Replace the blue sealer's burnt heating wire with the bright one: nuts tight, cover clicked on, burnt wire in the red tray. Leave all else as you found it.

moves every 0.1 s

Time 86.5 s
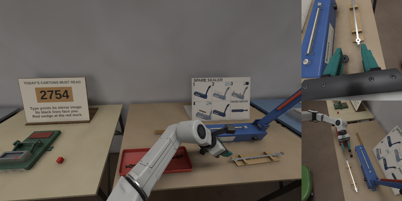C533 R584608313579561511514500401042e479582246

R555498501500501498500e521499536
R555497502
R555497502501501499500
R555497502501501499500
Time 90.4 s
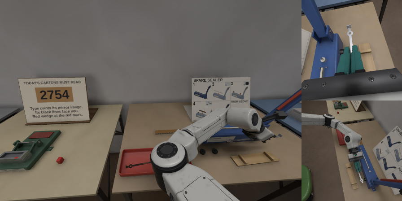C533 R633602327581558508510500401006e513577283

R471497542500502500500
R471501542500502500500e504500502
R476504534500502500500e505499503
R484510522e505503501
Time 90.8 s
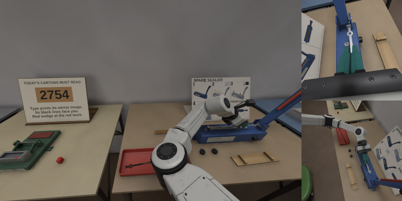C533 R621602344582558505506500400006e514577283

R493511511e504505500
R497506504500500500500e501502500
hold
hold
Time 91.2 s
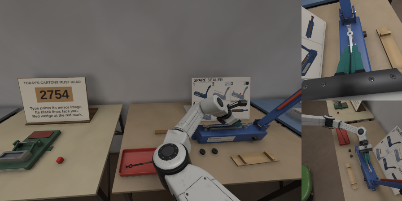C533 R619605347582557505506500400006e515578283

hold
R501501500
R501503500
R501505500
R500505500
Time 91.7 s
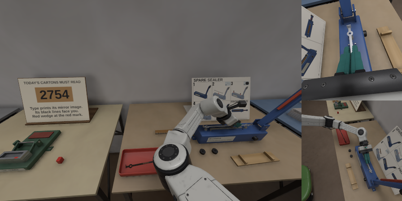C533 R619606347582557505506500400006e516579283

R500505500
R500505500
R501505499
R500505499
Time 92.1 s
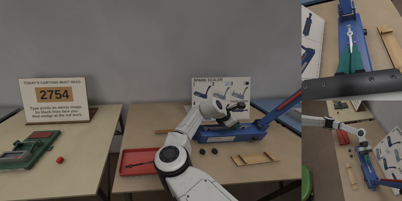C533 R619609347582557505506500400006e516580282

R500504500
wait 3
R500499500500500500536
hold
hold
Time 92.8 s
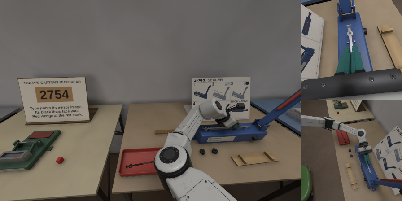C533 R619609347582557505506500400006e516581282

hold
R500500500
hold
hold
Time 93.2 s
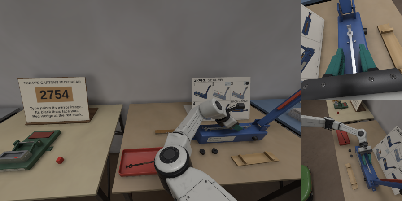C533 R619609347582557505506500400041e516581282

hold
hold
hold
R500493499
R499481499
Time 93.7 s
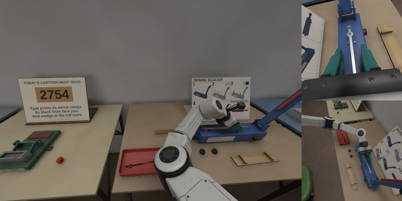C533 R619607347582557505506500400042e516581282

R488477494500500507500
R470484484499500517500e473460504
R455494476499500524500e466448502
R448501473498500528500e469447499
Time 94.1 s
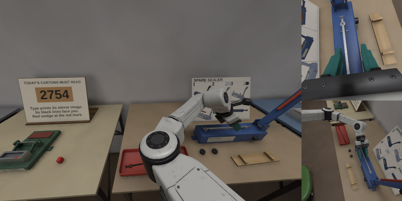C533 R605602339564576505506501400042e506566284

R446505472498500530500e476449498
R445508472498500530500e481451497
R446513472497500530500
R448519474497500530500
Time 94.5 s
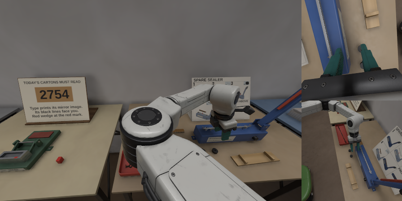C533 R583606328527596502507501400042e498546282

R455520478498500527500
R465518483498500521500e504479503
R478512489498500514500
R490505495
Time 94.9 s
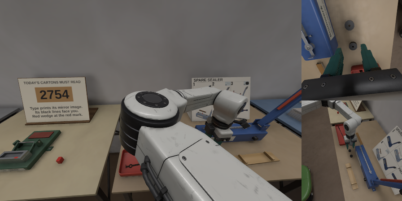C533 R570613322501600500507500400042e498537283

hold
hold
R501500500
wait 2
R501501499
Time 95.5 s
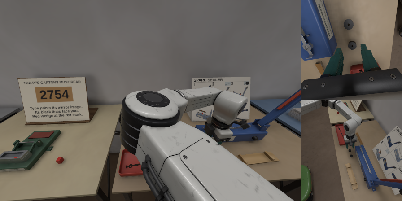C533 R570613322500600500507500400042e499537283

R502501499
hold
hold
hold
R496508500
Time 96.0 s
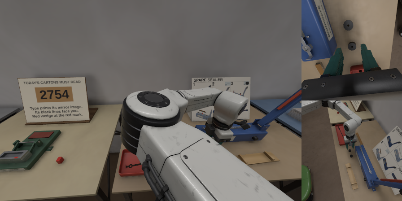C533 R570613321500600500507500400042e499537283

R493517500
R490525501
R490529500500501501500
R493526500e498512498
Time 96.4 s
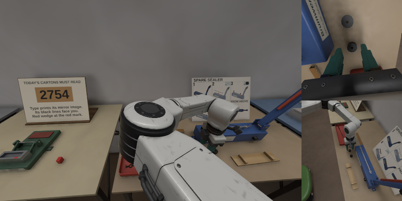C533 R567623322500600500506500400042e497543282

R498520500e501509500
R500511500e500504500
hold
hold
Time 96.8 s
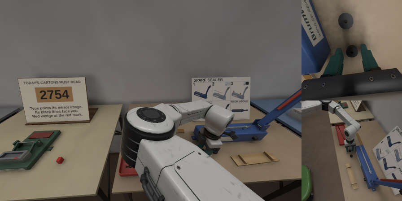C533 R566629322500600500506500400042e498546282

hold
hold
hold
R499499500
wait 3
R500499500500500500460
R500499500500500500460
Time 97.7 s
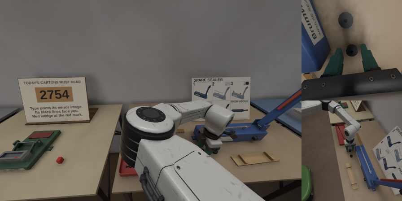C533 R566628322500600500506500400042e498546282

R500500500500500500460
hold
hold
R500499500501500500467
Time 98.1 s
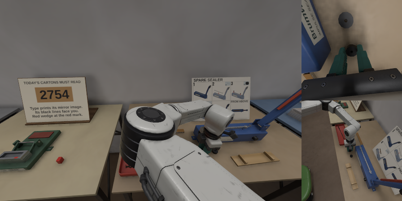C533 R566629322500600500506500400026e498546282

hold
hold
R500495499500499500500
R500485499
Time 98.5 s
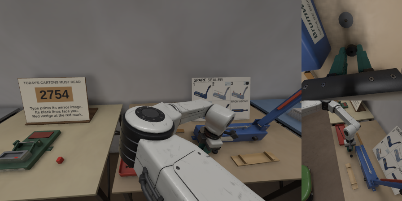C533 R566627321500600501507501400025e497545282

R500472500500497500500
R500461500499494500500
R502455503499492500500
R504455509500491500500e504472502
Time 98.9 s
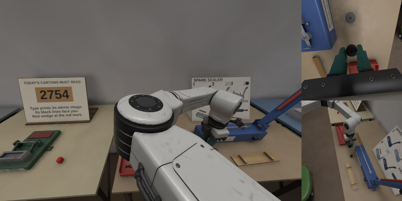C533 R566610323500600500516500401025e496538281

R509464520500491500500
R515479533500491500500
R518492540500491500500
R519498540500492500500
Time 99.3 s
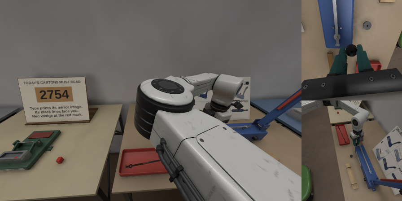C533 R572602336500600499529499404025e505533287

R515503532501494500500e527503515
R509509520
R503509509501499500500
R501506503
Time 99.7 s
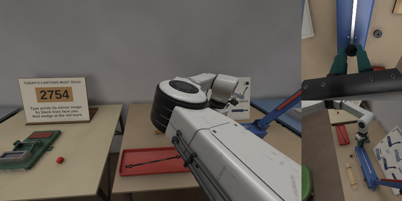C533 R576606344500600500533500406025e513535291

hold
hold
hold
R499501500500523500500
R499502500500546500500e498504499
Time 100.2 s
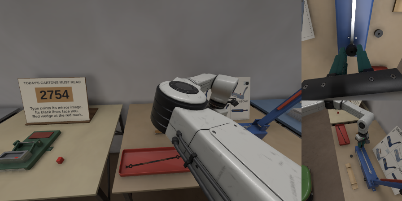C533 R576606344500600500521500402025e513536291

R499504500500556500500
R500504500500557500500e500503500
R500503500500557500500e500502500
R500502500500557500500
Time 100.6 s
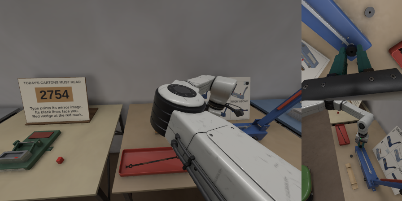C533 R575607344500600500442500419025e513537291

R500502500500558500500e500504500
R500501500500558501500
R500501500500557501500e500501500
R500500499500557500500
